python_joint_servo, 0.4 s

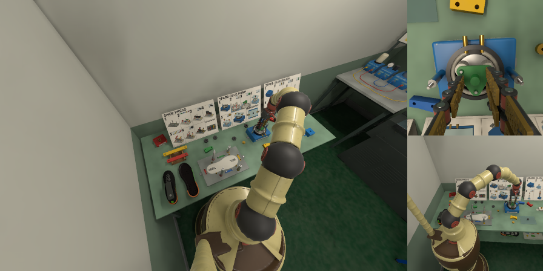R joints 34 47 25 59 -1 48 -46, 635 -415 125, 0 -1 -100, -21 98 -1, 36. Torso joints 385. Base. Camera 50 173 1014, 54 -10 -84, -18 -98 0
arm.servo_j([0.600, 0.815, 0.440, 1.035, -0.010, 0.844, -0.806])
arm.gripper.move(0.036)
torso.move(0.385)
base.move(0.000, 0.000, 0.000)

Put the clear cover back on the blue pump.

arm.servo_j([0.600, 0.803, 0.437, 1.040, -0.010, 0.855, -0.805])
arm.gripper.move(0.040)
